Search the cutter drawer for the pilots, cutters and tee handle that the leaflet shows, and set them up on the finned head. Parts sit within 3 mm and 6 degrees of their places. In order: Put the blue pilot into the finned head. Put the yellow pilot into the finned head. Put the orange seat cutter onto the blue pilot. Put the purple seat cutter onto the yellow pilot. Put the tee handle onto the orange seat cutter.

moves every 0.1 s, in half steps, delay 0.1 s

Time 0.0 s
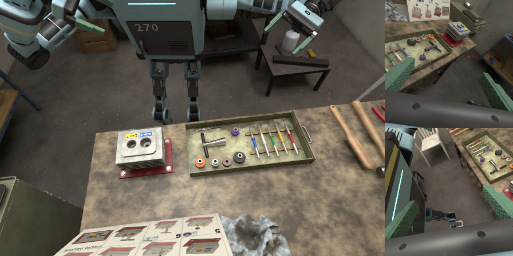C558 R432587404583555504494516401110e344621413 L562616403426540446434476572110e591636496

hold
B496499494
B486495479
B475492461
B468490451
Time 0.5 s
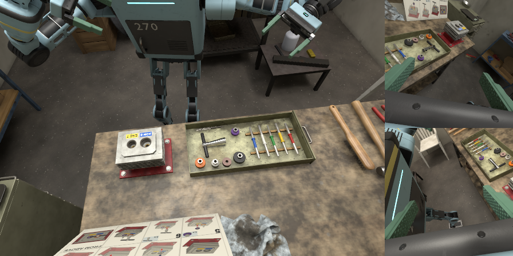C558 R429588408583556501490516402110e342621419 L559616401424540449437476574110e591636495

B469491453
B478493467
B491497486
hold
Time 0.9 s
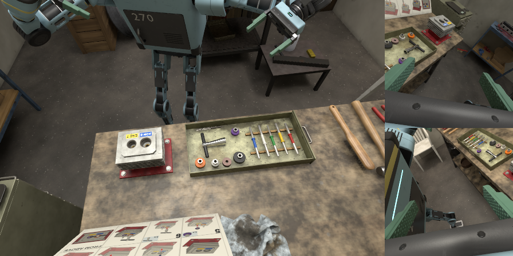C558 R418587427583555490478515404110e332621447 L546616404418539458447477581110e590636491

hold
hold
hold
hold
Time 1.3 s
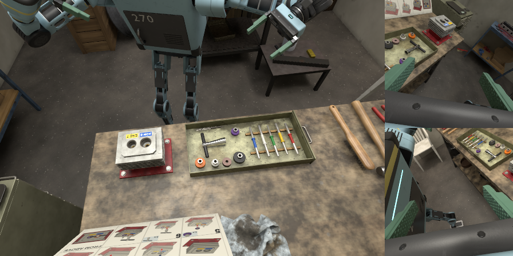C558 R418587424583555491479516404110e332621448 L547616402418540458446476581110e590636490

hold
L500502497500500500483
L499506490506498497500
L498514479510494493471
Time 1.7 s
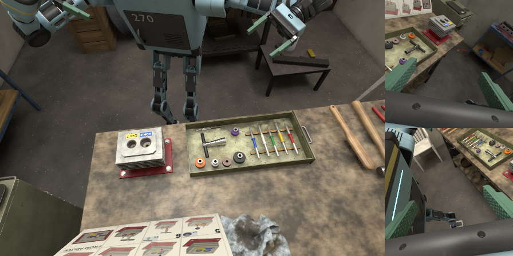C558 R418587425583555491479516404110e332621448 L547616402419540458446476581097e590636491

L498528459517488489500
L500540441525482483479
L500550424534478477500
L500558412538474473479
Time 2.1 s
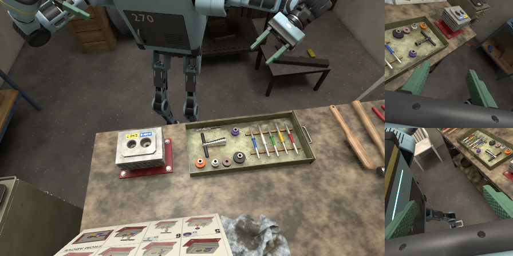C558 R418587425583555491479516404110e332621448 L546623392428554457436471571058e594629486

L498562408539472472500
L500560409539472472483
L500560412539472472500
L500560412539472472497
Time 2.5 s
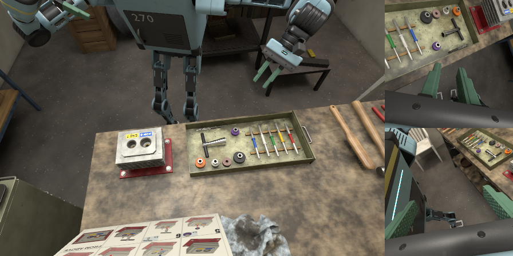C558 R418587425583555491479516404110e332621448 L546636373449579465418468547027e600613466

L498558411541472473500
L500556412541472473500
L498556414539472472500
L500556415539472472500
